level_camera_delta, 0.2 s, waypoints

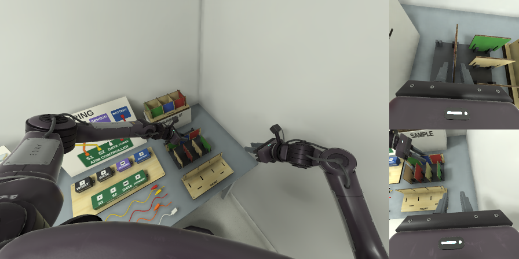R 247 537 344, -38 71 59, 84 0 54, 29. L -62 681 504, 57 73 37, 54 0 -84, 28. Base. Head 11 50. Camera 749, 0 77 64, 100 0 0

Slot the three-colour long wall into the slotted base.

R500500500 L501500500500500501472 B500500500 E499500
